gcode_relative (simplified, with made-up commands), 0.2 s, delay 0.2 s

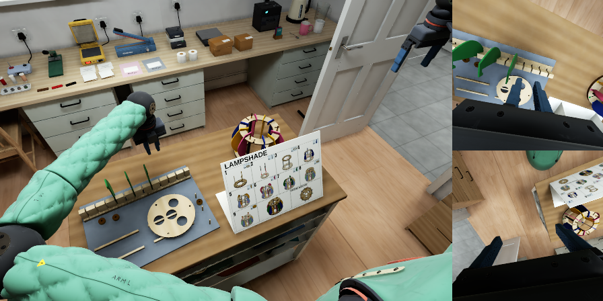R 630 -391 536, 0 0 -100, 0 100 0, 110. L 783 449 231, 1 0 -100, 25 -97 0, 24. Base. Camera 107 410 970, 61 -22 -76, -31 -95 3

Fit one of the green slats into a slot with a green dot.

T1 G91 G1 X0.4 Y0.4 Z-0.1
T2 G91 G1 X0.4 Y8.7 Z-12.9 A0.3 B0.3 C-0.5 S24.1
